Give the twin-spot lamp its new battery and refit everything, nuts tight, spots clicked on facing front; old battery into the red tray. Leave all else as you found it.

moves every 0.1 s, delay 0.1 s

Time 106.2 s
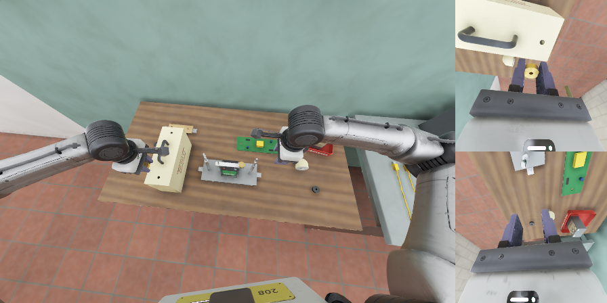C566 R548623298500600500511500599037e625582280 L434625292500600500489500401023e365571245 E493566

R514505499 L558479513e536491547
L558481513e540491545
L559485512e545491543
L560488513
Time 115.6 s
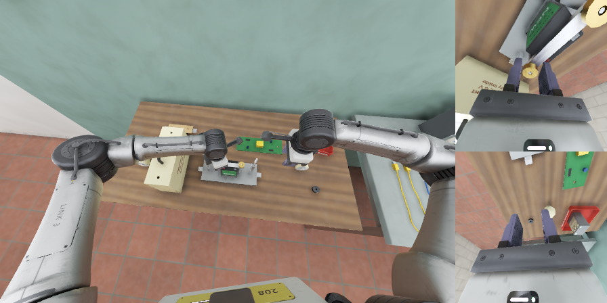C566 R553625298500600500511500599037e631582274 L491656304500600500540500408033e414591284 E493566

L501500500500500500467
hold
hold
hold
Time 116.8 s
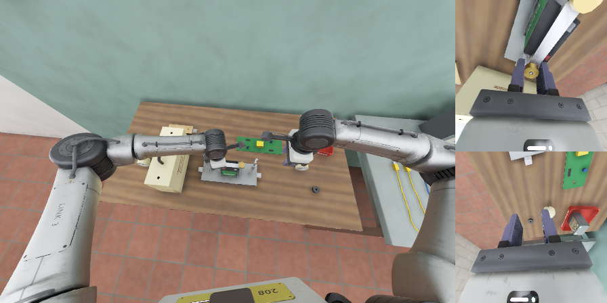C566 R553625298500600500511500599037e631582274 L491656304500600500514500401024e414590284 E493566

L500499499500525500500
L500499499500516500500
L500499499500507500500
hold
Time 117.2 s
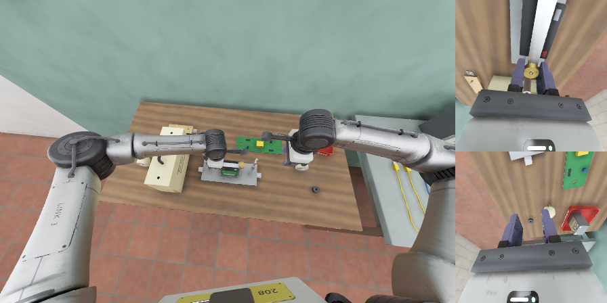C566 R553625298500600500511500599037e631582274 L491656304500600500487500401024e414589284 E493566

hold
L500499499500513500500
L500499499500525500500
L500499499500530500500e501492502
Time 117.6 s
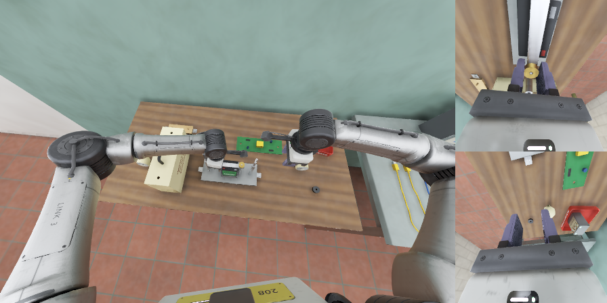C566 R553625298500600500511500599037e631582274 L491656304500600500475500403024e414588284 E493566

L500499499500530500500
L500499499500531500500
L500499499500530500500
L500499499500519500500
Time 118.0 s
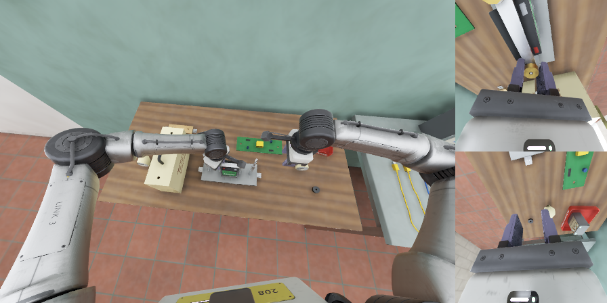C566 R553625298500600500511500599037e631582274 L491656304500600500438500422025e415586285 E493566

L500500499500508500500
hold
hold
L499500500500500500510
L499500500500500500509
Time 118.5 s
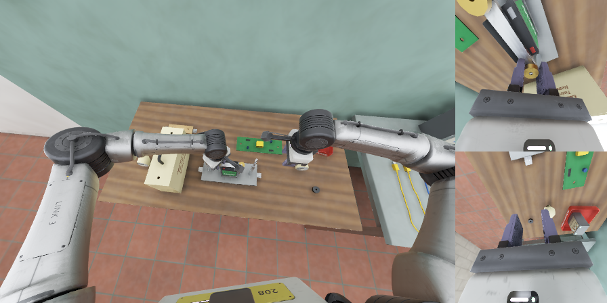C566 R553625298500600500511500599037e631582274 L491656304500600500429500430024e415585285 E493566

hold
hold
L500499500500496500500
L500499500500478500500
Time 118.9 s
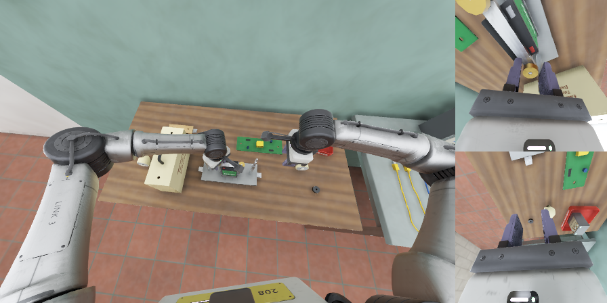C566 R553625298500600500511500599037e631582274 L491656304500600500429500429033e415585285 E493566

L500500500500459500500e500505499
L500501500500449500500
L500500500500451500500
L500500499500469500500
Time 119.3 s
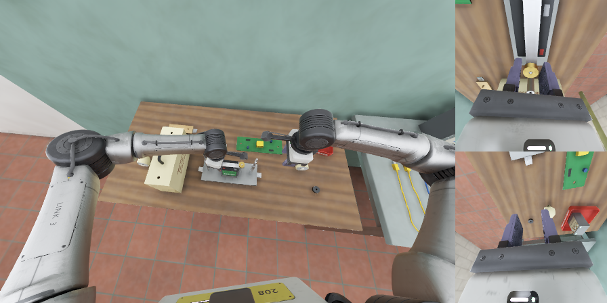C566 R553625298500600500511500599037e631582274 L491656304500600500481500402033e415587285 E493566

L500500500500488500500
hold
L500500500500500500467
hold
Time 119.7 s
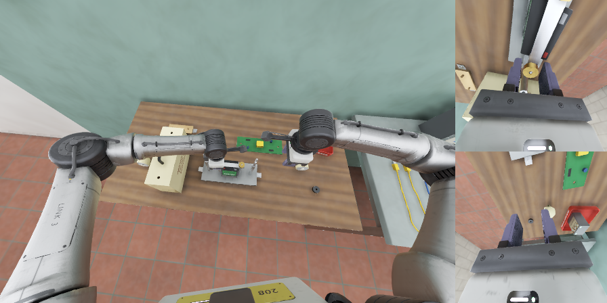C566 R553625298500600500511500599037e631582274 L491656304500600500500500400033e414589284 E493566

hold
hold
hold
hold
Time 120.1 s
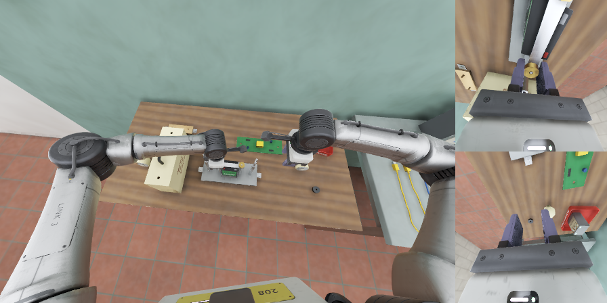C566 R553625298500600500511500599037e631582274 L491656304500600500500500400024e414589284 E493566

L500500499499502500500
L500500499499511500500
L501500499500521500500
L501500499500525500500e503491503
L500500499500524500500
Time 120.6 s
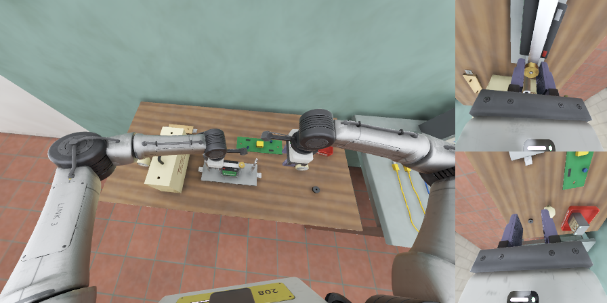C566 R553625298500600500511500599037e631582274 L491656304500600500485500401024e414589284 E493566

L500500499500516500500
hold
hold
L500500499500502500513
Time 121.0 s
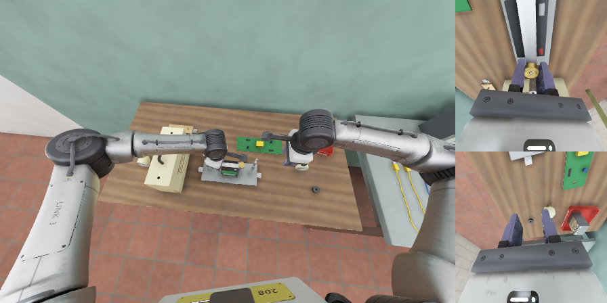C566 R553625298500600500511500599037e631582274 L491656304500600500464500407023e415587285 E493566

hold
hold
hold
hold
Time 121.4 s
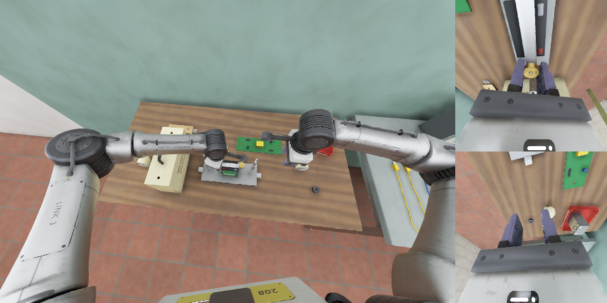C566 R553625298500600500511500599037e631582274 L491656304500600500463500407029e415587285 E493566

hold
L500498501
L500486500
R498499500500500500497 L500472500
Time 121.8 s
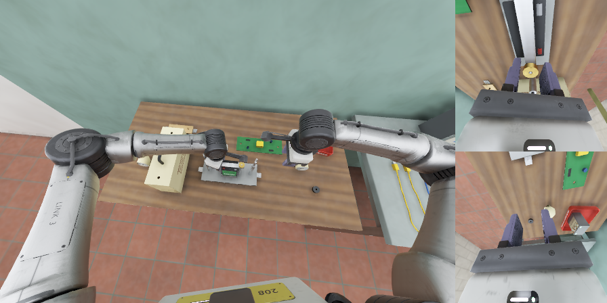C566 R553625298500600500511500599037e631582274 L491655304500600500463500407036e415586285 E493566

R488496502 L499456501
R475493503 L499445501500500500504
R459489505 L499439500
R449486506 L498440500500497500500e495464500
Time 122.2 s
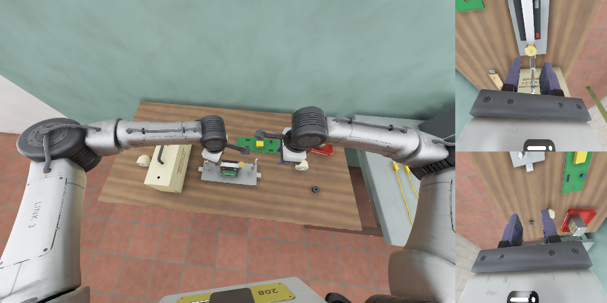C566 R546623298500600500511500599034e627582278 L491635304500600500463501407036e413577285 E493566

R444487506 L490445501499486500500
R445492506 L480452503499474500500
R454505504 L471467504500466500500
R466519503 L465480504500463500500
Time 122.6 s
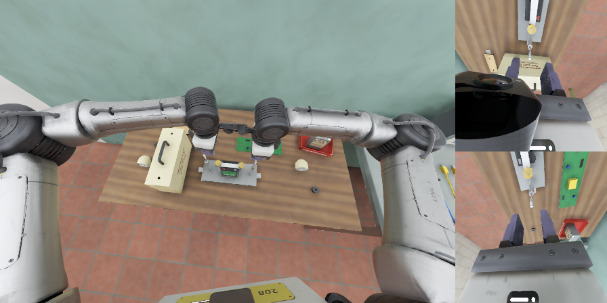C566 R523619301500600500511500599034e606583293 L485613305500600500488500401040e408564284 E493566

R482536501e484517504 L463492504499462500500e470492482
R494548500 L462498504499461500500
R500555500 L461503505500461500500
R501554500 L461506505500462501500
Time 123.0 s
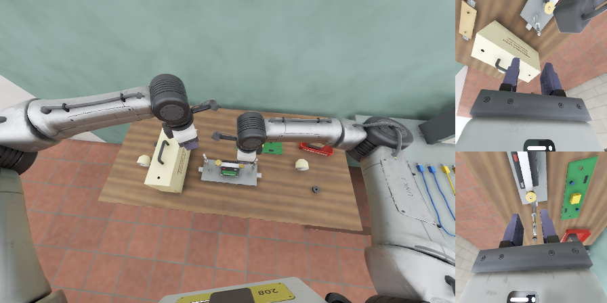C566 R516635302500600500511500599034e597590296 L469609307501600500544500410040e395560276 E493566

R500545500 L461508505500462501500
R500533500 L461509505500462500500
R500523500 L462512504500462500500e476505479
R500516500 L463516504500463500500e479504480
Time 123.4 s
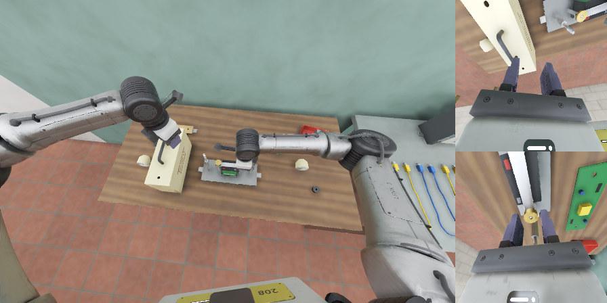C566 R516653302500600500511500599034e597600293 L452613309500600500585500448040e384562268 E493566

R501508500 L465525505500468500500
L469532504500475500500
L481532502500486500500
L493525501
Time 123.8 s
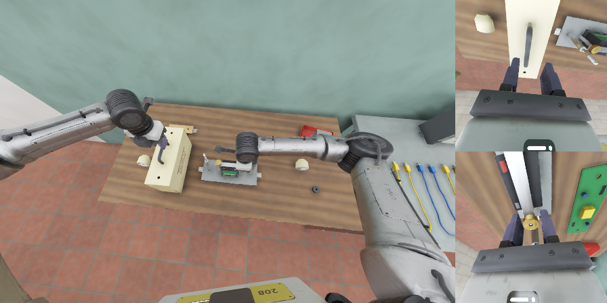C566 R516656302500600500511500599034e597602292 L438624311500600500599500488040e376566260 E493566

L500514500
L501505500
hold
hold
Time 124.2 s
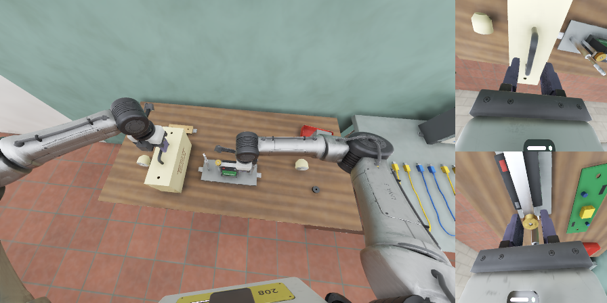C566 R516656302500600500511500599034e597602292 L438629311500600500599500489040e375570260 E493566

R491500501
R484500501
R487500497
R498500492
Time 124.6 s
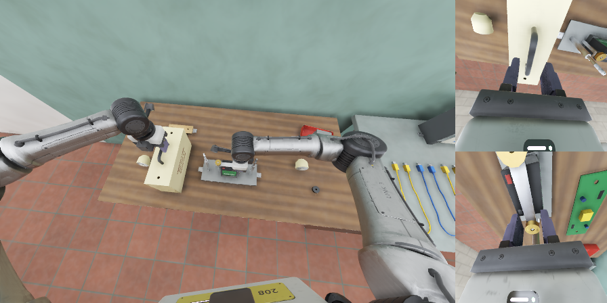C566 R512656302500600500511500599034e594603293 L438629311500600500599500489040e375570260 E493566

R518500491 L501500500
R532500493
R527501501
R510501512e506493500
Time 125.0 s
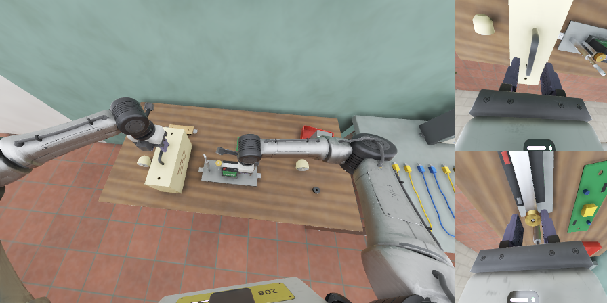C566 R520655300500600500511500599034e599602291 L438629311500600500599500489040e375570260 E493566

R483500515
R465499510
R469499499
R488499490
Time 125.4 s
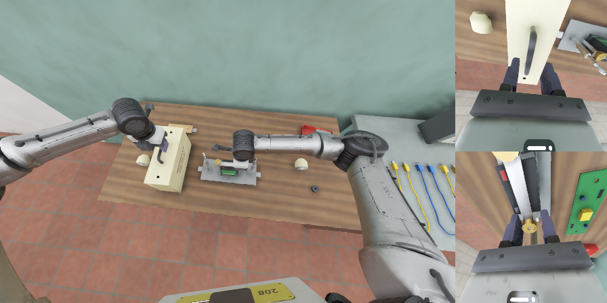C566 R512656303500600499510501599034e594602294 L438629311500600500599500489040e375570260 E493566

R518500486
R537501491
R532501501
R513501511
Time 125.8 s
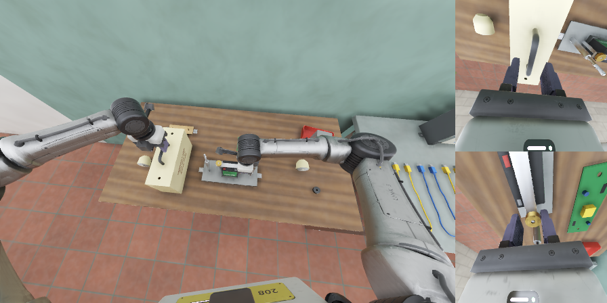C566 R519656300500600500511500599034e599602291 L438629311500600500599500489040e375570259 E493566

R482500515
R465499510
R470498499
R487498490e492500503
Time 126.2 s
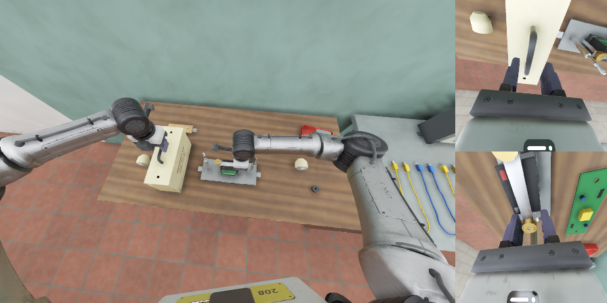C566 R512656303500600499510501599034e594602293 L438629311500600500599500489040e375570260 E493566

R517500486
R537501491
R533502501
R515502510
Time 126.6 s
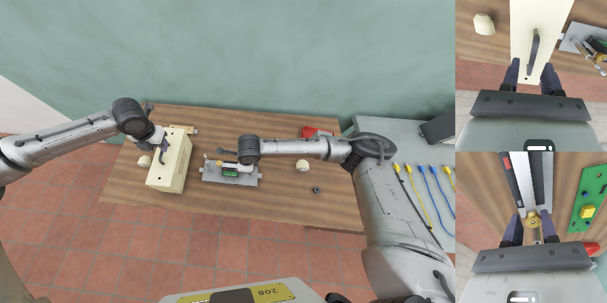C566 R519656300500600501511500599034e599602291 L438629311500600500599500489040e375570259 E493566

R485500514
R471499511
R482498503
R501498497501498501500
